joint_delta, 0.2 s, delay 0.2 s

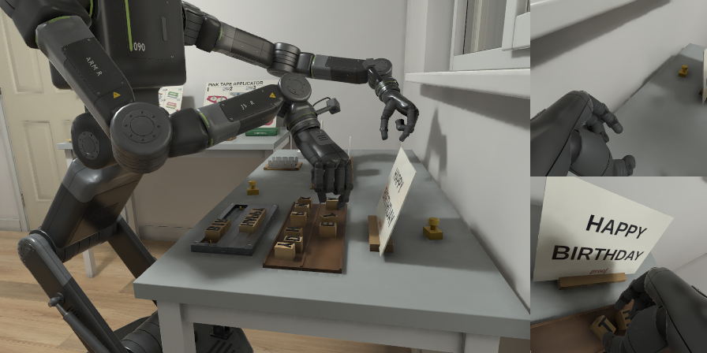R joints 40 6 -55 86 -3 -100 81, 506 -44 61, 0 0 -100, 84 -55 0, 19, tips 15 23 124, 15 71 125, 6 44 73, -10 40 66, -21 39 59. L joints 62 48 -64 53 116 -57 -24, 584 320 132, -18 -48 -86, -94 35 0, 19, tips 15 -23 124, 15 -70 125, 6 -44 75, -10 -40 66, -21 -39 60. Torso joints 313. Base. Camera 674 -733 292, -39 88 -25, 92 40 -4

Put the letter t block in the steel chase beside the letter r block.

R500613478588634687262504t500497500i500503500m500500500r500500500l500500500 L500500500499500499499501t500500501i500500500m499500499r500500500l501500499 B500500500
